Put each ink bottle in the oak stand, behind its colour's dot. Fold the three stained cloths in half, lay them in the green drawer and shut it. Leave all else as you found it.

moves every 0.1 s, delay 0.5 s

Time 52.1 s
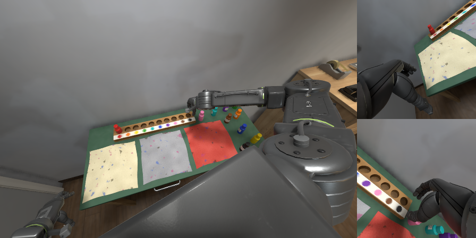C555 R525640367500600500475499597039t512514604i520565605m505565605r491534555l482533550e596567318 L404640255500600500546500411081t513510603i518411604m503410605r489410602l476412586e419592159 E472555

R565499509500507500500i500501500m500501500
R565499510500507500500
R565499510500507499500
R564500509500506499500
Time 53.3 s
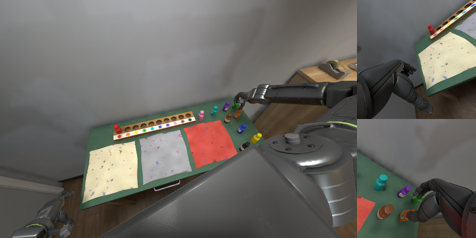C555 R590642377500600500497500600040t512513604i520566605m505566605r491534555l482533550e612549300 L404640255500600500546500411081t513510603i518411604m503410605r489410602l476412586e419592159 E472555

R500522499
R499514499
hold
hold
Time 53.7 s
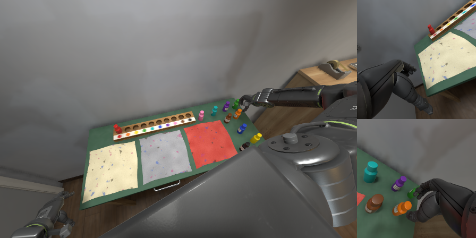C555 R596649378500600500498500600039t512513604i520565605m505565605r491534555l482533550e610553303 L404640255500600500546500411081t513510603i518411604m503410605r489410602l476412586e419592159 E472555

R500499499
hold
Rt500503500i500497500m500497500
R499499500t501503500i500498500m500498500
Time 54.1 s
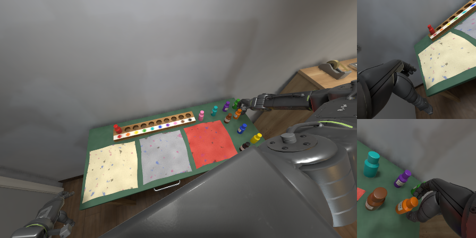C555 R596656378500600500498500600039t512513604i520565605m505565605r491534555l482533550e608557305 L404640255500600500546500411081t513510603i518411604m503410605r489410602l476412586e419592159 E472555

R498499501t501508499i500496499m500496499r500500499l500500498
Rt500504500i500495500m500496500r500500501l501500500
Rt500504500i500495500m500495500r500500501
Rt500503500i500496500m500496500l500500501
Rt500503500i500495500m500495500
Rt500503500i500495500m500495500
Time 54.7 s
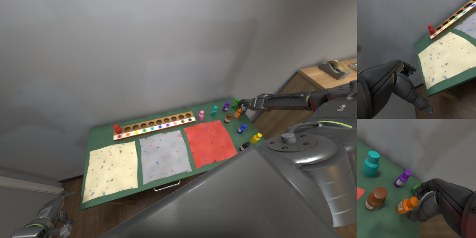C555 R596656378500600500498500600034t513516604i520563605m505563605r491534555l482533550e608557305 L404640255500600500546500411081t513510603i518411604m503410605r489410602l476412586e419592159 E472555

Rt500503500i500495500m500495500
Rt500501500i500499500m500495500
R499500499t500499500m500495500
Rt500502500i500498500m501500500
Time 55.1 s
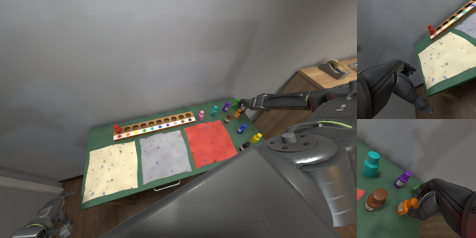C555 R596656378500600500498500600023t513521604i520557605m505558605r491534556l482533550e608558305 L404640255500600500546500411081t513510603i518411604m503410605r489410602l476412586e419592159 E472555

Rt500509498i500495499m500498499r500500499l501500499
Rt501513497i499494498m500497498r500500497l501500498
hold
Ri499493498m500495498l501500498
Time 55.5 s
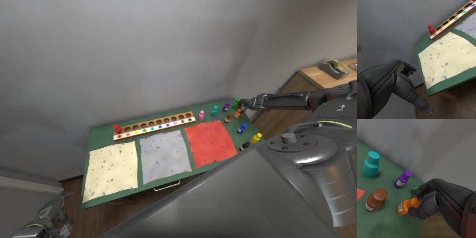C555 R596655378500600500498500600018t513522605i520554606m505552605r491534556l482533550e608557305 L404640255500600500546500411081t513510603i518411604m503410605r489410602l476412586e419592159 E472555

Rt501511497r500500498l501500498
Rr500500498
Rt502512497r500500498l500500498
Rm500495498r500500498l500500498
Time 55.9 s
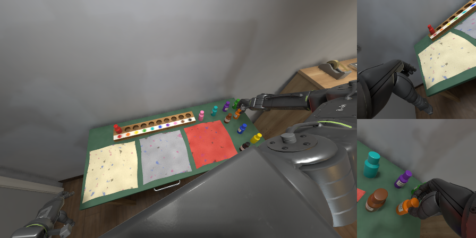C555 R596656378500600500498500600016t512524604i520553605m505552605r491534554l482533549e608558305 L404640255500600500546500411081t513510603i518411604m503410605r489410602l476412586e419592159 E472555

Rr500500498
Rt501513497i498492498r500500498l500500498
R499499499m499494498r500501498l500501498
R498499499
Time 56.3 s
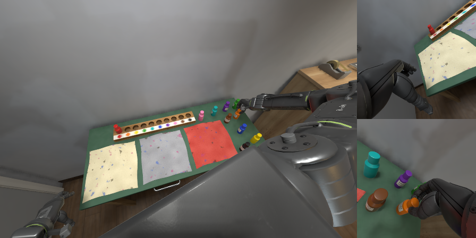C555 R596656378500600500498500600015t513524604i521553605m505551605r492534551l483533546e608558305 L404640255500600500546500411081t513510603i518411604m503410605r489410602l476412586e419592159 E472555

Rt502514496r500501499
Rr500501499l500501499
hold
Ri499491497
Rt502515495r499501499
R500495499m500494497
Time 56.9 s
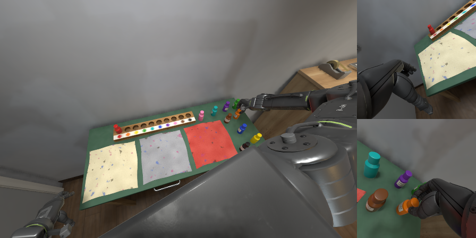C555 R595656378500600500498500600015t513524605i520553606m505551605r492535548l482534543e608558305 L404640255500600500546500411081t513510603i518411604m503410605r489410602l476412586e419592159 E472555

R500487499
R500473500
R499459499
R496448499
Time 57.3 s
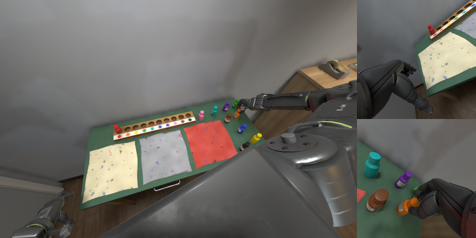C555 R595656378500600500498500600015t513524605i520553606m505551605r492535547l482535543e608558305 L404640255500600500546500411081t513510603i518411604m503410605r489410602l476412586e419592159 E472555

R490444498e512474480
R475452497500498500500e508482484
R458468494499496500500e504495493
R443484493499494500500
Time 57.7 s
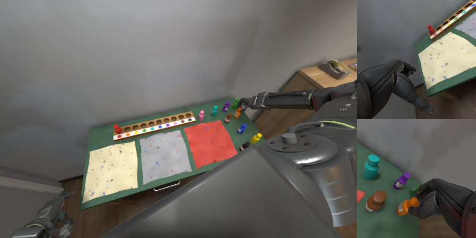C555 R595650378500600500498500600015t513524604i521553606m505551605r491536547l482535542e610553302 L404640255500600500546500411081t513510603i518411604m503410605r489410602l476412586e419592159 E472555

R435493493500493500500
R433498493500493500500
R432499493500493501500
R433500493500493501500
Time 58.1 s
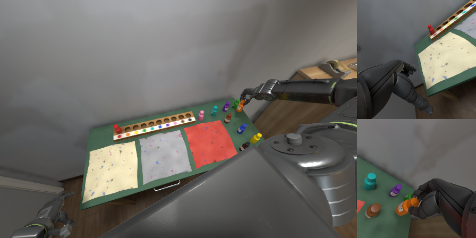C555 R590633378500600500497500600015t513524604i521553606m505551605r491536547l482535542e613546297 L404640255500600500546500411081t513510603i518411604m503410605r489410602l476412586e419592159 E472555

R433499493500493501500
R433500492500493500500
R433500492500493500500
R433500492500493500500
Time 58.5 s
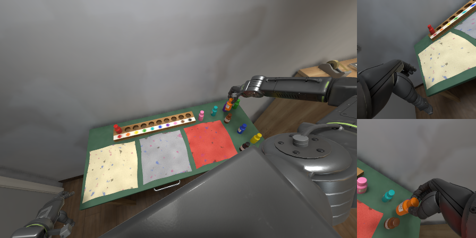C555 R568630376501600500489500599015t513524604i521553606m505551605r491536547l482535542e611550302 L404640255500600500546500411081t513510603i518411604m503410605r489410602l476412586e419592159 E472555

R433500491500492501500
R434501490500493501500
R434502489500493501500e462523527
R434503488500494500500e458521527
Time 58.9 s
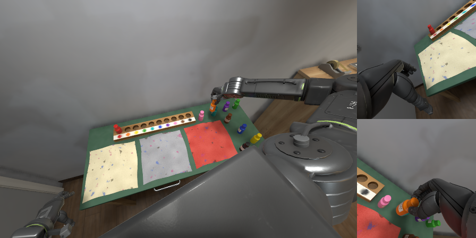C555 R545630374500600500481500598015t513524604i521553606m505551605r491536547l482535542e604558311 L404640255500600500546500411081t513510603i518411604m503410605r489410602l476412586e419592159 E472555

R434504488500494500500
R435505487500494500500
R435505486500494500500
R436505486501494500500
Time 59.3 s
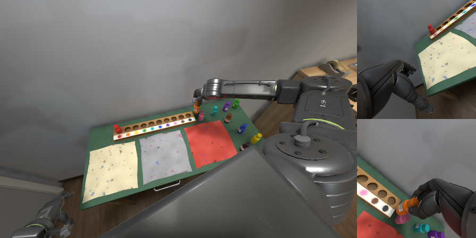C555 R521631371500600500472500596015t513524604i521553606m505551605r491536547l482535542e593567320 L404640255500600500546500411081t513510603i518411604m503410605r489410602l476412586e419592159 E472555

R435505486501494501500
R435505486501494501500i498490496m500495498e444515510
R435505486500494501500e442511508
R436505486500494500500e441508505
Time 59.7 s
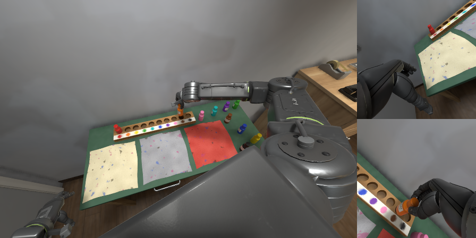C555 R498633367501600499465501594015t513524604i521553606m505551605r491536547l482535542e576574329 L404640255500600500546500411081t513510603i518411604m503410605r489410602l476412586e419592159 E472555

R436505486500494500500
R436504487500494501500
R435504487500493501500
R436505487501493501500
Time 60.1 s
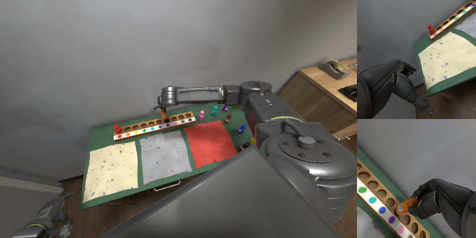C555 R475635363500600500459500591015t513524604i520552605m505551605r491536547l482535542e557580333 L404640255500600500546500411081t513510603i518411604m503410605r489410602l476412586e419592159 E472555

R438507487501494501500e439501484
R445511488501495501500e445500481
R456517491500496501500
R471522494500497501500
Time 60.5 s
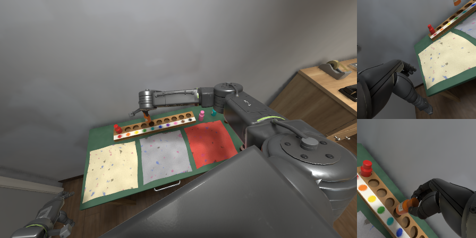C555 R452637359501600499452501588015t513524604i520552605m505551605r491536547l482535542e536583332 L404640255500600500546500411081t513510603i518411604m503410605r489410602l476412586e419592159 E472555

R486523497
R496518499
hold
hold
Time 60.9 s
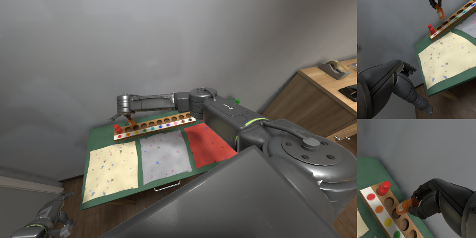C555 R430640355501600500446501584015t513524604i520552605m505551605r491536547l482535542e516584326 L405640255500600500546500411081t513510603i518411604m503410605r489410602l476412586e420592159 E472555

R502500500
hold
hold
hold
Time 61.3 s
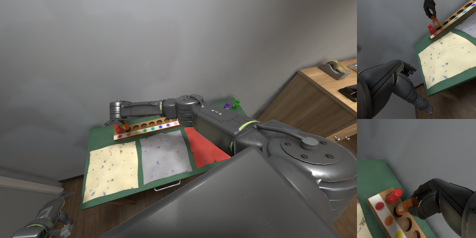C555 R425648353500600499444501583015t513524604i520552605m505551605r491536547l482535542e511586322 L405640255500600500546500411081t513510603i518411604m503410605r489410602l476412586e420592159 E472555

hold
R503499501
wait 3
R503502499
R504505498
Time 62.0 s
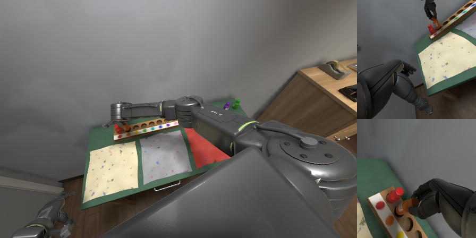C555 R425648353500600499444500583015t513524604i520552605m505551605r491536547l482535542e511586322 L405640255500600500546500411081t513510603i518411604m503410605r489410602l476412586e420592159 E472555

R504509498
R503510499
R502511499
R501510500
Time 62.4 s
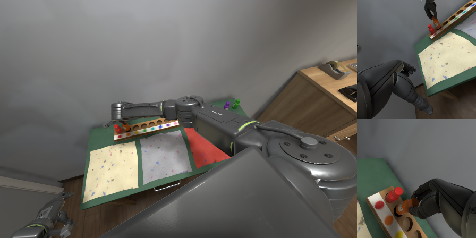C555 R425648354500600499444500583015t513524604i520552605m505551605r491536547l482535542e511586322 L405640255500600500546500411081t513510603i518411604m503410605r489410602l476412586e420592159 E472555

R501506499
hold
hold
hold
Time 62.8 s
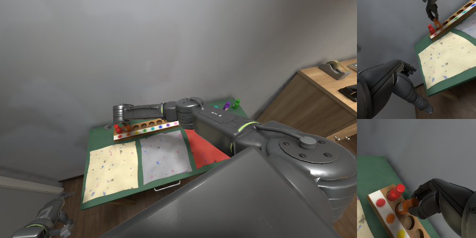C555 R426652354500600499444501583015t513524604i520552605m505551605r491536547l482535542e511588321 L405640255500600500546500411081t513510603i518411604m503410605r489410602l476412586e420592159 E472555

Rt501508498i499495498m500498499
R501499500t501500500i500499500m500499500
Rt500499500i500501500m500501500
Rt500499500i500502500m500502500
Rt500499500i500502500m500503500
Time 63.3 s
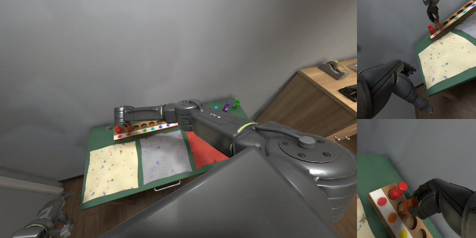C555 R426654353500600499444500583015t513524604i520552605m505551605r491536547l482535542e511589320 L405640255500600500546500411081t513510603i518411604m503410605r489410602l476412586e420592159 E472555

Rt500498500i500503500m500503500
Rt500492500i500508500m500510500r500499503l500500501
Rt500494500l500499504
Ri499505500r500499506l500499503
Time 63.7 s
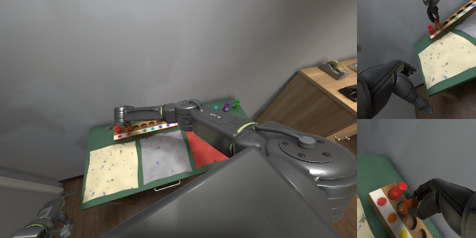C555 R426654354500600499444500583019t513522605i521554605m505552605r491536547l482535542e511589320 L405640255500600500546500411081t513510603i518411604m503410605r489410602l476412586e420592159 E472555

Rr500499504l501499505
Rr500500503
Rr500500502l501499503
Rr500500502
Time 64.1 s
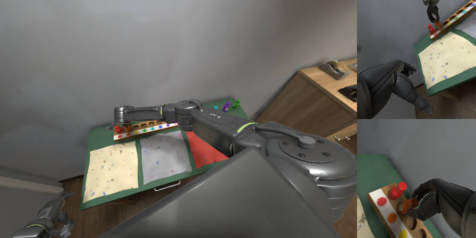C555 R426654354500600499444500583032t513516605i521561605m505561605r491535549l482534544e511589320 L405640255500600500546500411081t513510603i518411604m503410605r489410602l476412586e420592159 E472555

Rl500500501
hold
hold
R501491500i500501500m500501500
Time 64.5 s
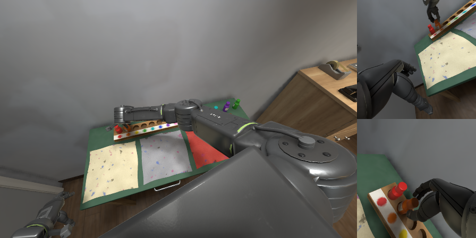C555 R426654354500600499444500583035t513515605i520563605m505563605r491534554l482533549e511589320 L405640255500600500546500411081t513510603i518411604m503410605r489410602l476412586e420592159 E472555

R502481500t500498500i500502500m500502500
R507470499
R515465498500501500500t500499500e520487519
R532471497500504500500
R548481496500507499500
R560491494500509499500
R565496493500510500500
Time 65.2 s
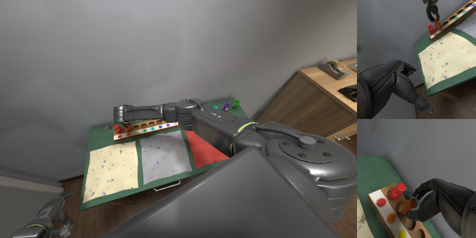C555 R426650354500600500444500583037t513514605i520564605m505564605r491534555l482533550e513587322 L405640255500600500546500411081t513510603i518411604m503410605r489410602l476412586e420592159 E472555

R567499493499510500500e558502508
R568500493499510500500e558499505
R568500493499510499500e557497502
R568500493500509499500e557496498
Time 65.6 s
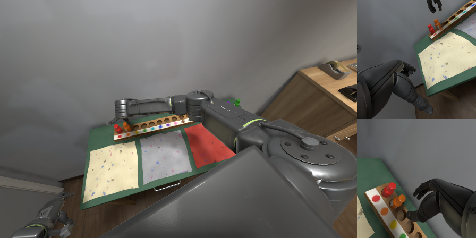C555 R437641353500600500449500586038t513514604i520565605m505565605r491534555l482533550e527585329 L405640255500600500546500411081t513510603i518411604m503410605r489410602l476412586e420592159 E472555

R568500493500509499500e557495495
R568501493499510499500e557492492
R568501493499510499500e556489489
R568500493499510499500
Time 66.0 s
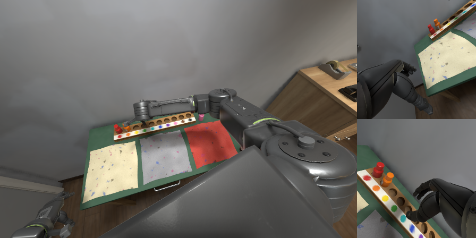C555 R460640350499600500459500591038t513514604i520565605m505565605r491534555l482533550e548586331 L404640255500600500546500411081t513510603i518411604m503410605r489410602l476412586e419592159 E472555

R567500493500510499500
R567500493500510500500t500499500
R567501493500510500500
R568500493499509499500
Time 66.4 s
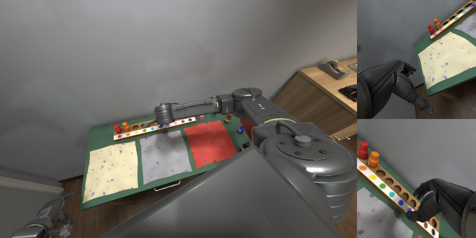C555 R483640348500600500470500595038t513514604i520565605m505565605r491534555l482533550e568583329 L404640255500600500546500411081t513510603i518411604m503410605r489410602l476412586e419591159 E472555

R567500493499509499500
R567499493500510499500
R566499493500510500500
R566499493500510500500
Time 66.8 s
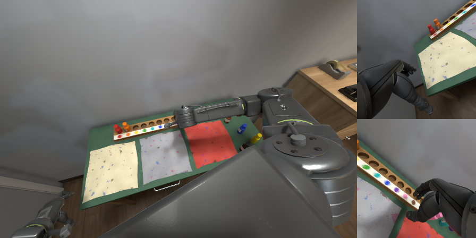C555 R506640346500600500482499598039t513513605i520565605m505565605r491534555l482533550e587577321 L404640255500600500546500411081t513510603i518411604m503410605r489410602l476412586e419592159 E472555

R566500493500509500500
R566500493500509499500i500501500m500501500
R566500493500509499500
R566499493500510499500e516462470
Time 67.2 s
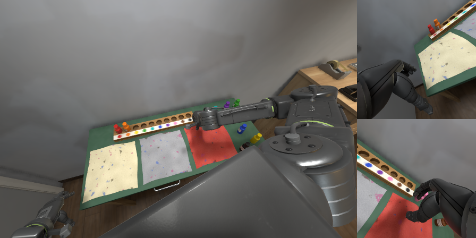C555 R529640343500600500493500600039t513513604i520565605m505565605r491534555l482533550e603565311 L404640255500600500546500411081t513510603i518411604m503410605r489410602l476412586e419592159 E472555

R566499494500510500500
R565499493500510500500
R566499493499510500500
R565499493499509499500
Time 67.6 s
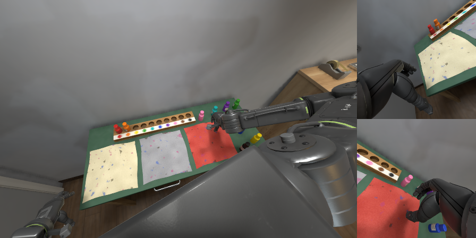C555 R552640341500600500504500600039t513513604i520565605m505565605r491534555l482533550e612550301 L404640255500600500546500411081t513510603i518411604m503410605r489410602l476412586e419592159 E472555

R564500494500510499500
R561502494500510499500
R553505495500509500500
R544509495500507500500
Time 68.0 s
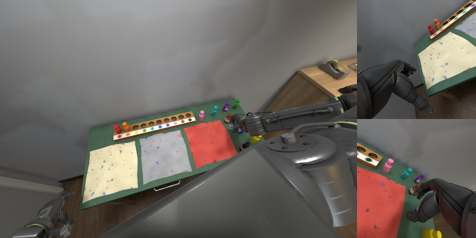C555 R576640339500600500516500599040t513513604i520566605m505566605r491534555l482533550e615538291 L404640255500600500546500411081t513510603i518411604m503410605r489410602l476412586e419592159 E472555

R532514496
R522519497500502499500m500499500
R512524499
R505527500t500501500i500499500
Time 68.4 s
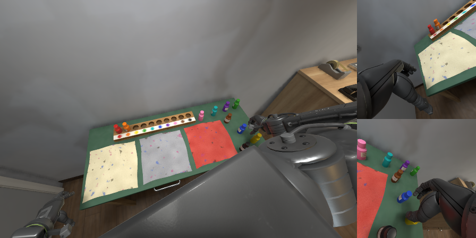C555 R598640336500600500528500596040t513513604i520566605m505566605r491534555l482533550e616532284 L404640255500600500546500411081t513510603i518411604m503410605r489410602l476412586e419592159 E472555

R501526500
R500522499
R500513499
R499506500
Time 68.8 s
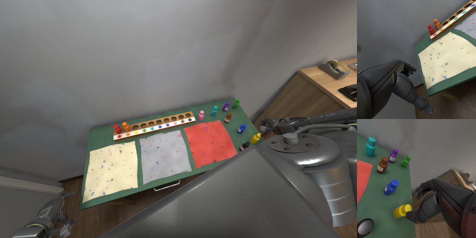C555 R609646335500600500532500595040t513513604i520566605m505565605r491534555l482533550e617536285 L404640255500600500546500411081t513510603i518411604m503410605r489410602l476412586e419592159 E472555

hold
hold
hold
hold
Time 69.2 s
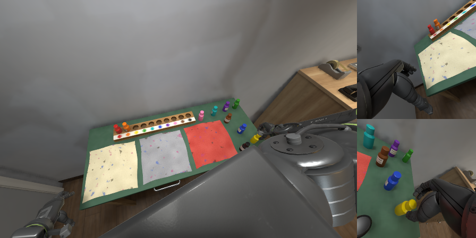C555 R610655335500600500532500595038t513514605i520565605m505565605r491534555l482533550e616542289 L404640255500600500546500411081t513510603i518411604m503410605r489410602l476412586e419592159 E472555

hold
R499500499
R498500499
hold
hold
R499499499
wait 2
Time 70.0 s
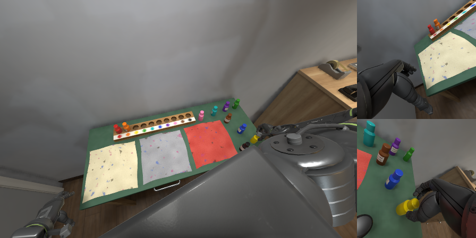C555 R610656335500600500533500595038t513514605i520565605m505565605r491534555l482533550e616543289 L404640255500600500546500411081t513510603i518411604m503410605r489410602l476412586e419592159 E472555

R501500500i500499500m500499500
Rt500505500i500497500m500498500
R501500501t500502500i500498500
Rt500505500i500495500m500495500
Rt500504500i500495500
Rt500504500i500495500m500495500
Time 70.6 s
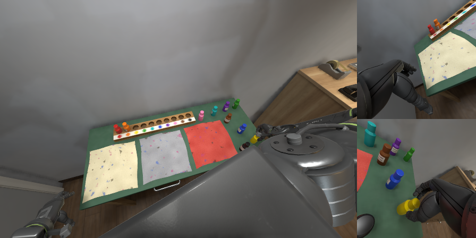C555 R609656335500600500533500595038t513514605i520565605m505565605r491534555l482533550e616543289 L404640255500600500546500411081t513510603i518411604m503410605r489410602l476412586e419592159 E472555

Rt500504500i500495500m500495500
Rt500504500i500495500m500495500
Rt500505500i500495500m500495500
Rt500505500i500494500m500495500
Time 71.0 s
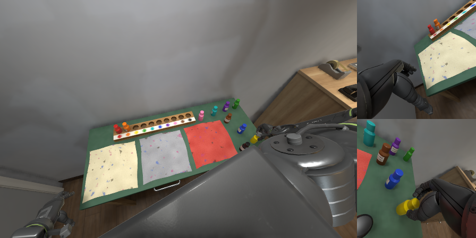C555 R610656335500600500533500595030t513518605i520561605m505561605r491534555l482533550e616543289 L404640255500600500546500411081t513510603i518411604m503410605r489410602l476412586e419592159 E472555

Rt500499500i500499500m500495500
Rt500505499i500497499m500499499
Rt501512497i499495498m500497498r500500499l500500499
Rt501516495i499494498m500496498r500500498l501500498
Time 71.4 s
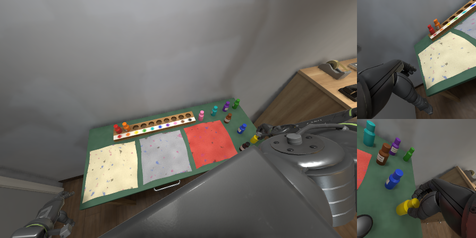C555 R610656335500600500533500595020t513522605i520554606m505555605r491534555l482533550e616543289 L404640255500600500546500411081t513510603i518411604m503410605r489410602l476412586e419592159 E472555

Rm500495498
Rt501514496i499492498m500494498r500500498l501501498
Rm500493497r500500498l501500498
Rt501514496i498491497r500500498l500500498
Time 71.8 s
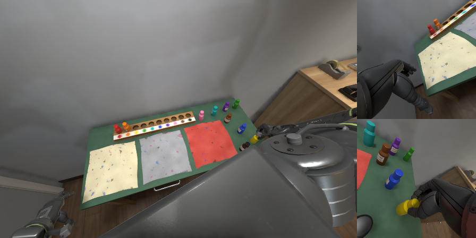C555 R610656335500600500533500595017t513522605i520552606m505553605r491534555l482533550e616543289 L404640255500600500546500411081t513510603i518411604m503410605r489410602l476412586e419592159 E472555

Rr500500498l500500498
Rr500500498l500500498
Rt502516495r500500498
R500498499r500501498l500501498
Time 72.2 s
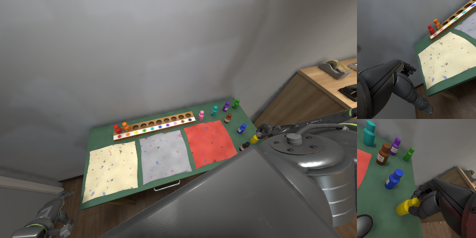C555 R610656335500600500533500595015t513524604i521553606m505553605r491534552l483533547e616543289 L404640255500600500546500411081t513510603i518411604m503410605r489410602l476412586e419592159 E472555

R500490499
R500480499
R499465500r500501498l500501499
R498453500
R492445500
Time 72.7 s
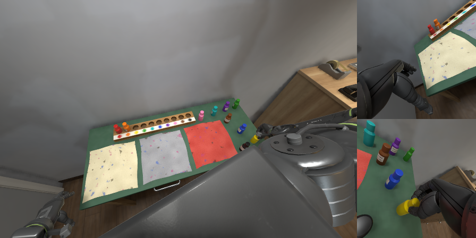C555 R610656335500600500533500595015t513524604i520552606m505553605r492534549l482534544e616543289 L404640255500600500546500411081t513510603i518411604m503410605r489410602l476412586e419592159 E472555

R483446501500498500500
R465459504500494500500
R449477506500489501500
R437491508500487501500
